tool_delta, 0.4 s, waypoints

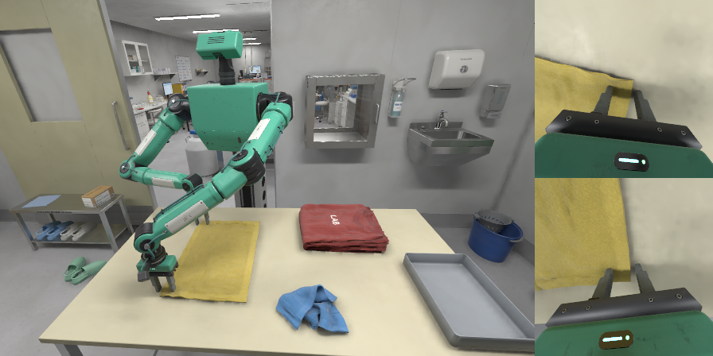R -333 664 964, 8 100 -1, -99 8 8, 41. L -366 664 588, 5 100 -1, -100 5 7, 41. Base. Camera 679, -2 42 91, 100 4 0

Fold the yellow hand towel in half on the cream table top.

R500500504 L500500503 B500500500
